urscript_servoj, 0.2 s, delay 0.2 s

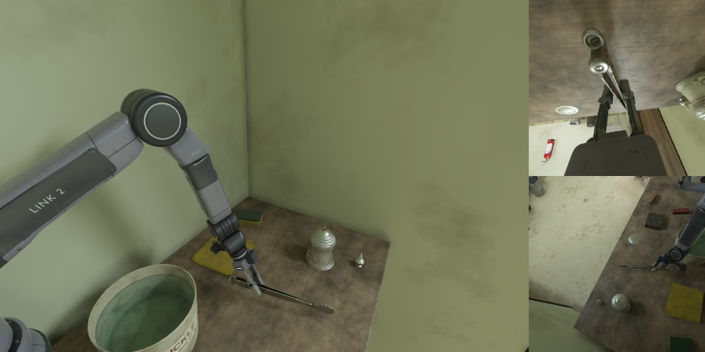R joints 18 57 107 95 -18 -40, 431 -203 944, 13 -37 -92, 96 26 3, 13. Camera 58 -452 1478, 77 47 -44, 52 -85 0
servoj([0.3087, 1.0012, 1.8622, 1.6531, -0.3201, -0.6944])
rq_move(220)

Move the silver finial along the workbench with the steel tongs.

servoj([0.4202, 1.0132, 1.7749, 1.6179, -0.1721, -1.0501])
rq_move(254)
